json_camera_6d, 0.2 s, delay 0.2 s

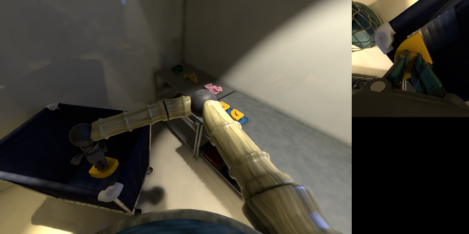R -366 231 689, -7 71 70, -54 -62 57, 15. Base. Head -5 42. Camera 766, 0 -74 -67
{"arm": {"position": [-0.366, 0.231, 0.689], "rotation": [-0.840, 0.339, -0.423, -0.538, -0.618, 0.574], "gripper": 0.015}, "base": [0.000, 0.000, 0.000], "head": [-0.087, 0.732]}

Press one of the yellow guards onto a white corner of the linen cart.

{"arm": {"position": [-0.378, 0.247, 0.679], "rotation": [-0.810, 0.391, -0.437, -0.586, -0.543, 0.601], "gripper": 0.000}, "base": [0.000, 0.000, 0.000], "head": [-0.088, 0.732]}
